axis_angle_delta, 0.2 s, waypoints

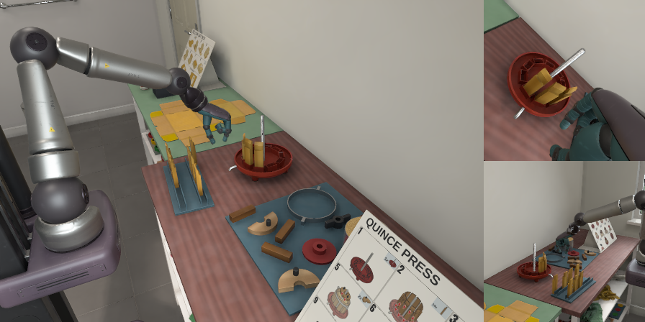R 514 212 190, -3 -10 -99, 100 3 -4, 13, tips 15 27 124, 15 67 126, 7 43 74, -10 40 66, -21 40 59. Base. Camera 222 -763 736, 30 79 -53, 92 -38 -5

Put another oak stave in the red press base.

position: -5.4 -1.1 -0.5; rotation: -0.53 0.36 -0.77 6.5; gripper: 1.4; thumb: 0.0 -0.1 0.0; index: 0.0 0.0 0.0; middle: 0.0 0.0 0.0; ring: 0.0 0.0 0.0; little: 0.0 0.0 0.0
base: 0.0 0.0 0.0
